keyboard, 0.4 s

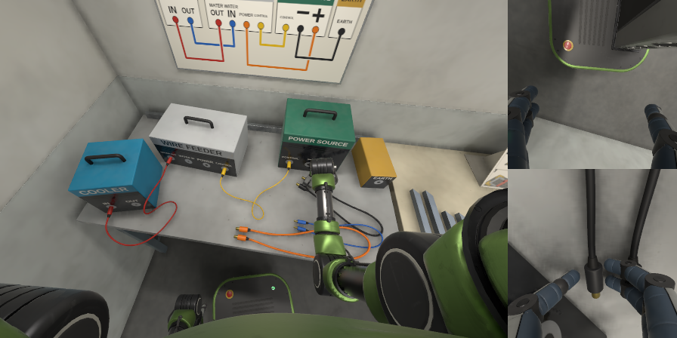R 262 843 477, -11 99 8, -58 0 -81, 30, tips 0 -24 145, 12 23 147, -12 23 147. L -214 1069 -90, 0 100 -1, 12 -1 -99, 126, tips 0 75 145, 12 -74 147, -12 -74 147. Base. Head -7 57. Camera 1722, 0 84 54, 100 0 0

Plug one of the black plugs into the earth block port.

R> x26 thumb 0 6 0 index 0 -6 0 middle 0 -7 0
